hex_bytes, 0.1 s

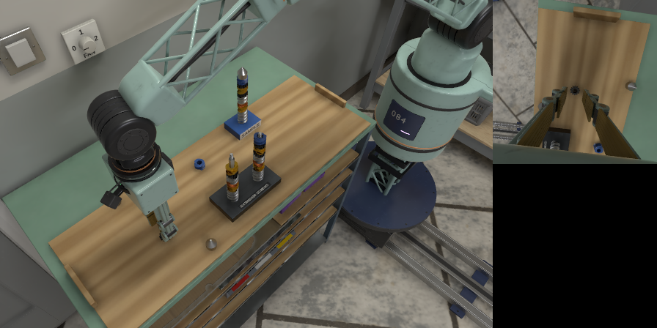R -194 782 412, 1 100 1, -69 0 73, 43. Camera 858, 0 80 60, 100 0 0

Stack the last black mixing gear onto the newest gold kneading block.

80180184D7F980180FC21
